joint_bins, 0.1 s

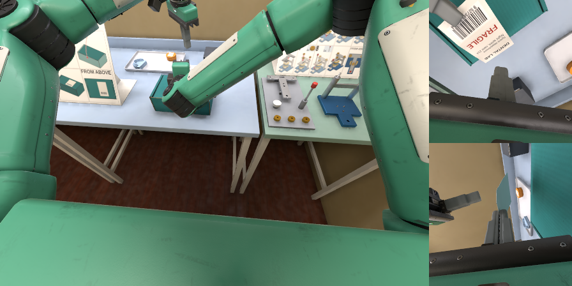R joints 119 -9 -125 100 -150 76 41, 646 157 171, 97 17 -16, -17 1 -99, 0. L joints 103 23 -88 65 -87 96 -6, 746 159 211, 12 0 -99, 73 67 9, 0. Torso joints 557. Base. Camera 128 8 477, 57 5 -82, 8 -100 0

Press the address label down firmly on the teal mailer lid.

127 128 127 128 127 128 129 0 128 128 128 128 128 128 128 0 128 128 128 128
